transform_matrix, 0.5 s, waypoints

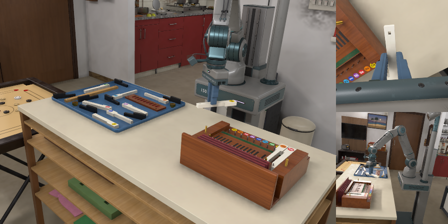R 492 192 155, 0 0 -100, -50 -87 0, 16. Base. Camera 1388 765 551, -69 -60 -39, -67 74 4
matrix: 0.866 -0.500 0.002 0.492 -0.500 -0.866 -0.002 0.192 0.003 0.000 -1.000 0.155; gripper: 0.016
base: 0.000 0.000 0.000

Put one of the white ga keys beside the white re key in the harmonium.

matrix: 0.990 -0.143 0.005 0.556 -0.143 -0.990 -0.002 0.384 0.005 0.001 -1.000 0.155; gripper: 0.000
